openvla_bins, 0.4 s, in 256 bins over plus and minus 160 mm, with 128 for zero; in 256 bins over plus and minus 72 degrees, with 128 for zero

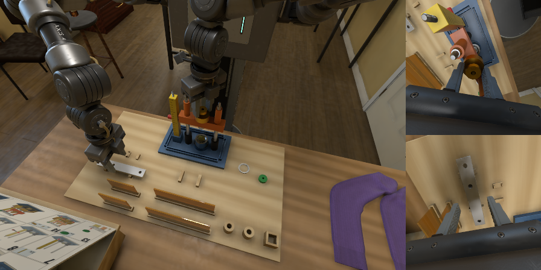R -269 80 646, -3 60 80, 27 -76 59, 53. L -1 -74 606, -4 60 80, 81 -44 38, 35. Base. Camera 1442, 2 -61 -80

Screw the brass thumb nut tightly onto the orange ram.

128 128 128 128 128 128 124 128 128 128 132 78 62 80 128 128 128
